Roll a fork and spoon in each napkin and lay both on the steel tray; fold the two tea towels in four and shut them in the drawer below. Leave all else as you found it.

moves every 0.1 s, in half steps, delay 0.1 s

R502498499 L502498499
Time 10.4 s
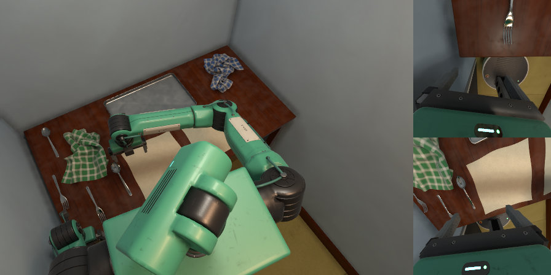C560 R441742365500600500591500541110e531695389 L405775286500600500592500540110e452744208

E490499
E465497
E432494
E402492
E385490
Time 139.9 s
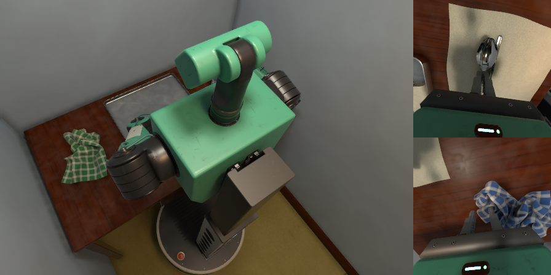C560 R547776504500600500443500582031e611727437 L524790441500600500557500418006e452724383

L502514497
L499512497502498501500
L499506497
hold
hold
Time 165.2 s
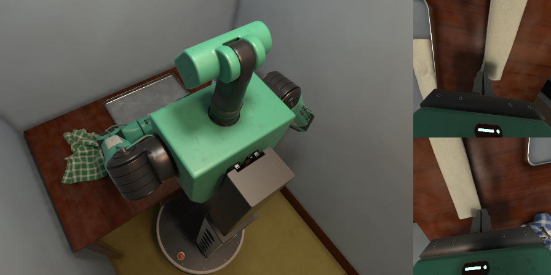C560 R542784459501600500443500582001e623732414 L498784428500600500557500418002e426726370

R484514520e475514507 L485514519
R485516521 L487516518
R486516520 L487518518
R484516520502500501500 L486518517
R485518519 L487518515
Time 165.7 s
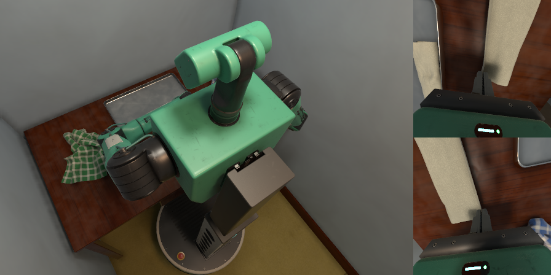C560 R538788464501600500443500582001e618734416 L495789433500600500557500418002e427726371

R486518520 L487518515e502494508
R487518518 L490518515
R489514512 L491514513
R493508507 L494510505
R496504502 L496504499
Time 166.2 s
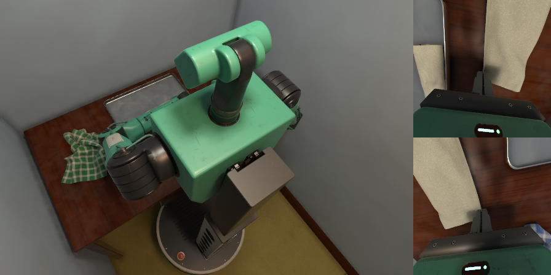C560 R535793469500600501443500582001e614736418 L492793437500600500557500418002e427725372

L497500498
hold
hold
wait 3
R499500502 L500502500
R496504502498500499500 L498506503501502503500
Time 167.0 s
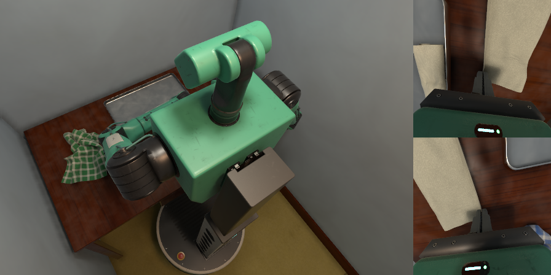C560 R534794469500600501443499582001e613736418 L492794437500600500557500418002e427725372

L497506501
hold
hold
L499498497
R500498500500500500512 L498498499500500500512
R498496503 L496498502
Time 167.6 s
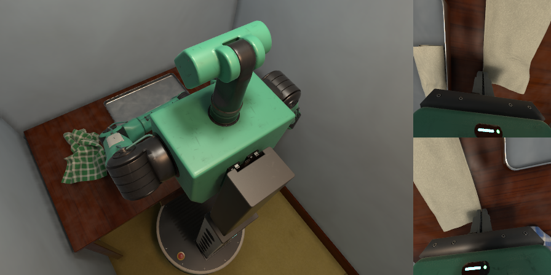C560 R534794470501600500443500582001e612737419 L492795438499600500557501418002e428725373

R493496507501498503508 L494496505499498497507
R490496508 L493496507
R493496507 L492496509
R493496507 L492498509
R494496508 L493498510500500500503
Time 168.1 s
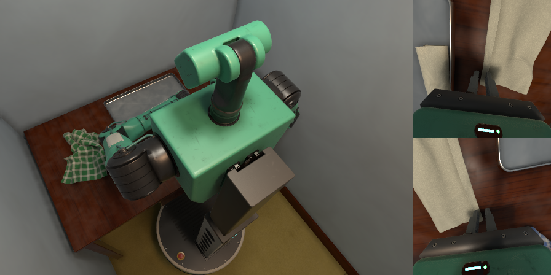C560 R533794472499600500443500582015e611737420 L490795440501600500557500418017e428724373

R493496507 L494496508
R494496505500500500504 L493496507
R496496502 L493496503
R497494501 L496494502502500501503
R497490501 L497490501
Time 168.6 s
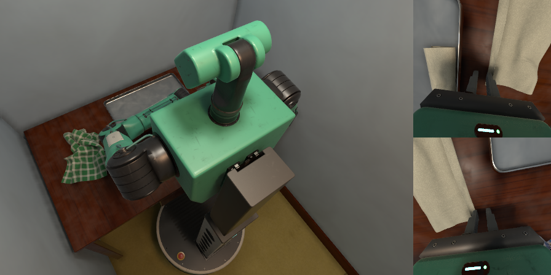C560 R531794474499600500443500582019e609737422 L488794442501600500557499418020e428724374

R497488501501502498503 L497488501
R500486500 L497486501
R498486499502500501500 L498484499500500500504
R498484499 L498482499
R499484497 L498482499
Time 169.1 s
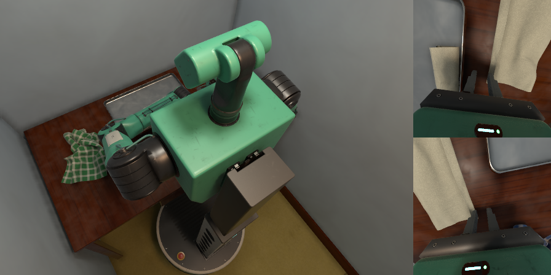C560 R531791475500600500443500582022e609736423 L488791443500600500557500418027e427723374

R501488498 L499488497
L499494497
hold
hold
R500490493500500500505 L491486489500498500500
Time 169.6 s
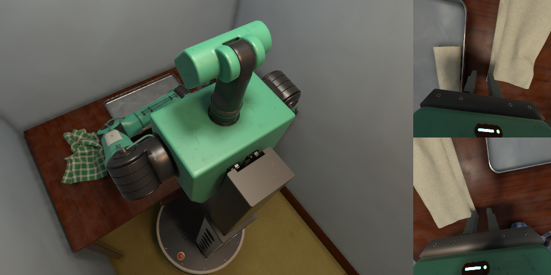C560 R531789475499600500443499582022e609736423 L488789443500600500557500418027e426722375

R501482488498500499512 L480472479500494500503
R499474480e499504497 L467460467500490500500
R498474474501500498504 L458454456500488500500
R497480466 L450458449500484500500
R498488460500500500505 L447466446500480500500e444494454
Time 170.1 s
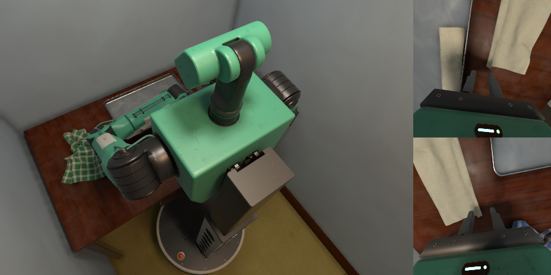C560 R531784471500600500443500582038e610736422 L480781436500600500563500423030e418721370

R496494453 L448474442498478499500e446494448
R493496451500500500504 L446476441498476499500e447496444
R489496446 L443478439500474500500
R488496443498500499505 L443482439500476500500
R488496443 L441484437500476500500
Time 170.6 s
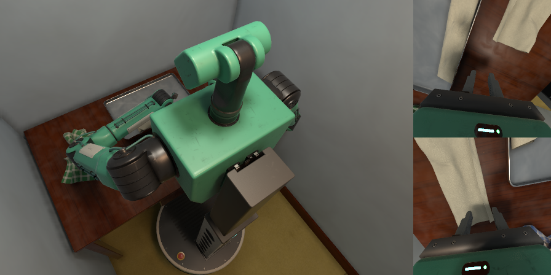C560 R529783459500600500443500582052e612738417 L466774421500600501578500438030e404721356

R489498446500500500503 L441486437498476499500
R490498454 L439488441498474499500
R492500458500500500503 L439488443499474502500
R495500462 L440490446499474502500
R497502466 L437490447500474500500
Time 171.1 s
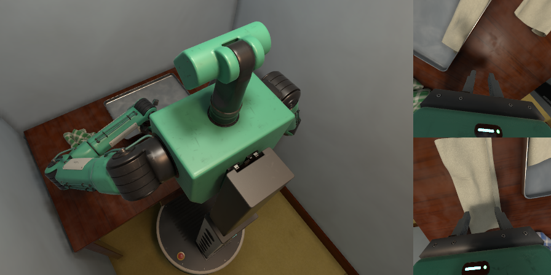C560 R526783446500600500443500582058e612740411 L449771404500600500591500459030e391718333

R497504469 L436492446498472499500
R496504471500500500505 L436494446500472500500
R497504473e495506482 L437494447500472500500
R499506477e497506483 L439496448500474500500
R501508481 L448496459500478500500
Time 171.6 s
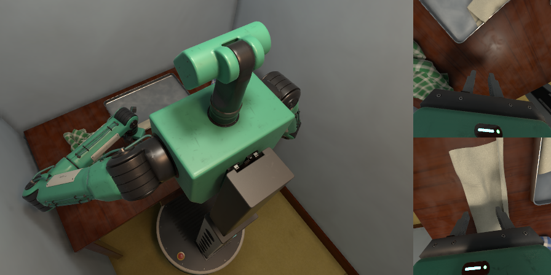C560 R525784439500600500443500582063e612740408 L434769392500600500598500481030e384713316

R501506488 L463498472499484502500
L482498487
R501500498
L503498499500500500500
hold
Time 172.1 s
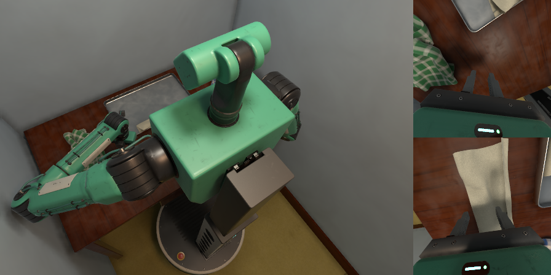C560 R525786437500600500443500582063e612741406 L427769387500600500600500490030e382709307

hold
hold
L503500499
R503500499
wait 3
Le506508499
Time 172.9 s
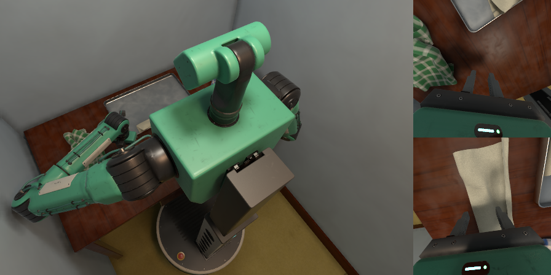C560 R526786437500600500443500582063e613741406 L428769387500600500600500490030e382709307

Le524532487
L503498499e542554478
Le553562476
L500498500e556562478
Le561564482
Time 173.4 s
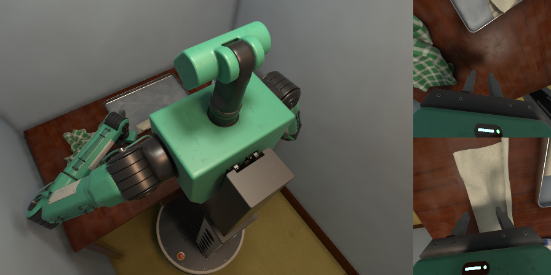C560 R526786437500600500443500582063e613741406 L428769387500600500599500490030e389718303

L500498500500498500500e567564483
Le572562487
Le577560490
Le583558496
L500498500e588556500
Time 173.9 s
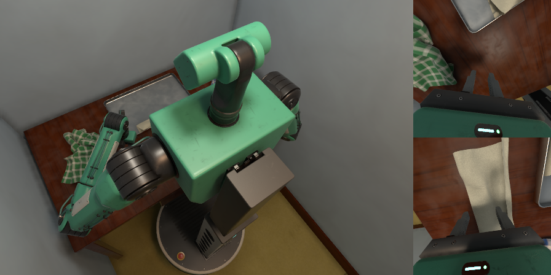C560 R526786437500600500443500582063e613741406 L428769387501600500600499490030e407734299

Le583548504
Le553530505
L501500498
hold
hold
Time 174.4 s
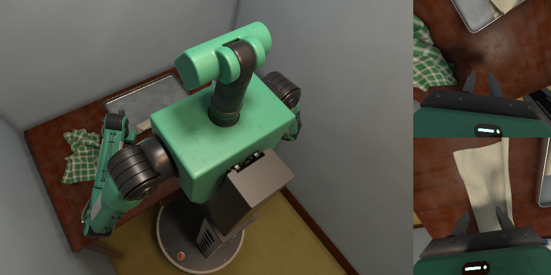C560 R526786438500600500443500582063e613741406 L428769387501600500600499490030e422743299

hold
R501504498
R502510497 L501498498
R503518495
R503524495
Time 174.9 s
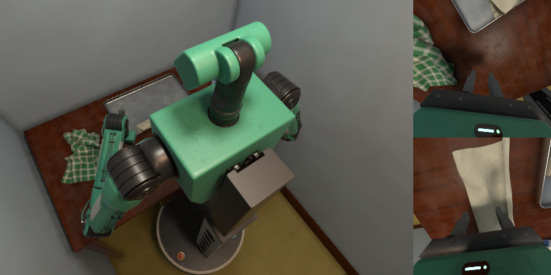C560 R526787437500600500443500582063e613741406 L428769387501600500600499490030e422743299

R503526495
R502524497
R501520498
R500514500
hold
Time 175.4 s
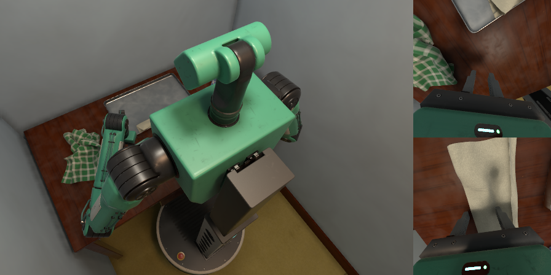C560 R526793437500600500443500582063e613741404 L428769387501600500600499490030e422743299

R501502498
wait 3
R501500498
R501502498
R501502498
R501502498
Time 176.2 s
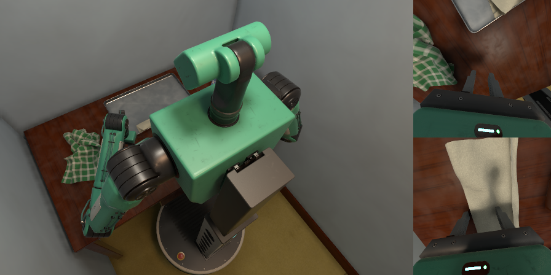C560 R526795437500600500443500582063e613741404 L428769387501600500600499490030e422743299

R501504498
R501504498
R499504497
R499504497
R501504498
